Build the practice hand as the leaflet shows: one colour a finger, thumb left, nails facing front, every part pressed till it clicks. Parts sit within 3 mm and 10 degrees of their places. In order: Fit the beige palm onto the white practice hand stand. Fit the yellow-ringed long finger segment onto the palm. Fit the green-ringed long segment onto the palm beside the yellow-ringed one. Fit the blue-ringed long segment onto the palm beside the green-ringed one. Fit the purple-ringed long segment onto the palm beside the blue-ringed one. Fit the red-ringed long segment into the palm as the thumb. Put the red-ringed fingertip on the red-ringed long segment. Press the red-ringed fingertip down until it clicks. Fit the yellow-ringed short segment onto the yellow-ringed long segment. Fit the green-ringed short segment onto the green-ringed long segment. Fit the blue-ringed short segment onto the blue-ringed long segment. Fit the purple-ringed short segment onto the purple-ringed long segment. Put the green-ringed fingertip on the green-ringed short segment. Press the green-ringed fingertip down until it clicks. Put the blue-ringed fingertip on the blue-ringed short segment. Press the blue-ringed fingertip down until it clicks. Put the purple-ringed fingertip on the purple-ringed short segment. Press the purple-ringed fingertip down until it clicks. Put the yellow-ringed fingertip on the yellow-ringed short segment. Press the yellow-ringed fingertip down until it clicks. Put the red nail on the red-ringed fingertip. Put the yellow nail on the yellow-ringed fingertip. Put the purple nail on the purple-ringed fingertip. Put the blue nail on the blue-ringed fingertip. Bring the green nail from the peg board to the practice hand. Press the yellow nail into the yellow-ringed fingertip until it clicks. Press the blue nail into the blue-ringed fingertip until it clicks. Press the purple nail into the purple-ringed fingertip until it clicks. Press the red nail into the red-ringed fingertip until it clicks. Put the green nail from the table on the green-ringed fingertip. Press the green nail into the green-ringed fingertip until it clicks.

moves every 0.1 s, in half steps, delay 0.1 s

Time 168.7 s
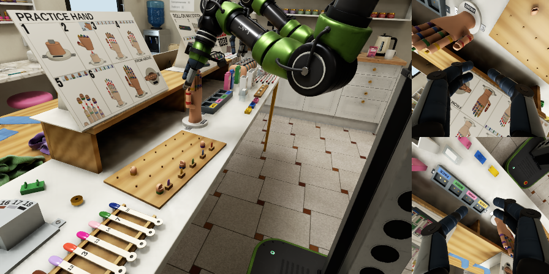C527 R535542536500600500539500408045t500469646i512531647m488531647e600526469 L484556445462580546502550414025t500522645i512480647m488480647e558527369

L487536420544404461500
L486538421543404460500
L487538420542404458500
L487536420538404456500
L489534421533404452500
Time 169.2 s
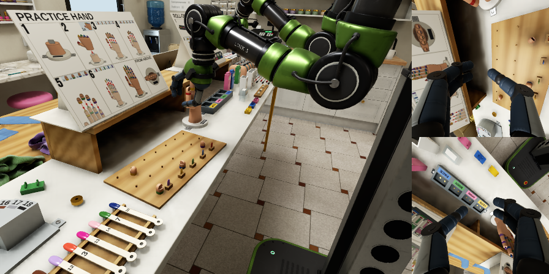C527 R535542536500600500539500408045t500469646i512531647m488531647e600526469 L481565427453578541569561461025t500522645i512480647m488480647e563528361

L487534422526404449500
L486534425520404446500
L484532429513404443500
L485530431507404442500
L485530433499404441500
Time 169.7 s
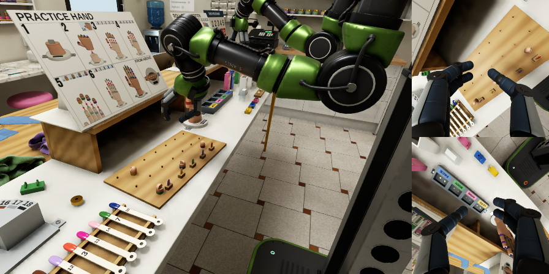C527 R535542536500600501539500408045t500469646i512531647m488531647e600526469 L478572412461589525591533526025t500522645i512480647m488480647e562528360

L486528435491406439500
L486528435487406441500
L486528435486404449500
L487532430492398467500
L489534426496392486500
